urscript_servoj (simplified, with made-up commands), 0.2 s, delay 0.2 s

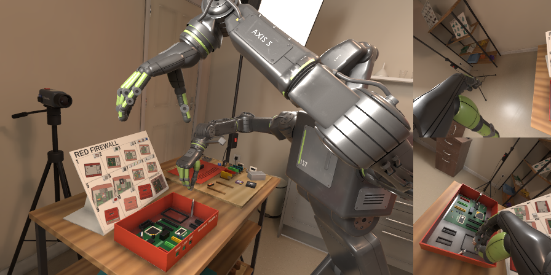R joints 38 78 -46 119 85 -51 1, 411 -272 143, -7 11 -99, 81 59 1, 7, tips 14 33 124, 24 60 126, 6 49 124, -10 43 56, -22 42 51. L joints 111 24 -70 72 72 -98 45, 578 119 478, 0 0 -100, -100 0 0, 96, tips 15 12 123, 21 -106 124, 4 -106 125, -13 -107 122, -28 -104 102. Torso joints 443. Base. Camera 609 605 568, -26 -93 -25, -97 24 11
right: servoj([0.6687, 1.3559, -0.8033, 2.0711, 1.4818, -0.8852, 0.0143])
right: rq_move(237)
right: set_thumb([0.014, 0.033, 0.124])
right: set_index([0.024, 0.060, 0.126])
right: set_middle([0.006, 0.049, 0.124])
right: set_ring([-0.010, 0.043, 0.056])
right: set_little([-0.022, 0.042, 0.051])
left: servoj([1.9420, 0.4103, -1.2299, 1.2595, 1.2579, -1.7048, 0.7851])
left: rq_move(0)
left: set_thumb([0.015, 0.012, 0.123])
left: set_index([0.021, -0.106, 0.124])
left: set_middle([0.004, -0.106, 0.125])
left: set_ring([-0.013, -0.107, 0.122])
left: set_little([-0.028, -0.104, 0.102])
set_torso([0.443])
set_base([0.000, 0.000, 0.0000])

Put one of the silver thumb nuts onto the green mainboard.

right: servoj([0.7862, 0.9943, -0.8745, 1.9697, 1.4848, -1.0724, -0.2339])
right: rq_move(255)
right: set_thumb([0.018, 0.045, 0.121])
right: set_index([0.022, 0.046, 0.121])
right: set_middle([0.007, 0.050, 0.125])
right: set_ring([-0.010, 0.044, 0.056])
left: servoj([1.9433, 0.4099, -1.2295, 1.2601, 1.2586, -1.7063, 0.7858])
set_base([0.000, 0.000, 0.0005])
